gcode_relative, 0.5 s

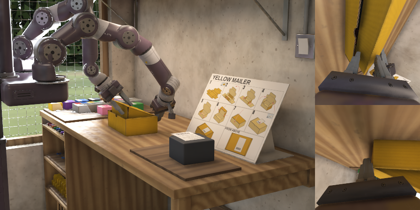R 559 -88 914, 11 68 -72, -98 -4 -19, 0. L 422 -45 964, 61 -20 -76, 78 2 62, 43. Base. Camera -376 -1799 1316, 47 86 -17, 88 -48 0

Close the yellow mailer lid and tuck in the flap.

T1 G91 G1 X10.0 Y-11.1 Z9.7 A-3.2 B-0.6 C-2.0 S0.0
T2 G91 G1 X1.9 Y-0.2 Z-2.0 A-1.9 B4.0 C-4.9 S66.6
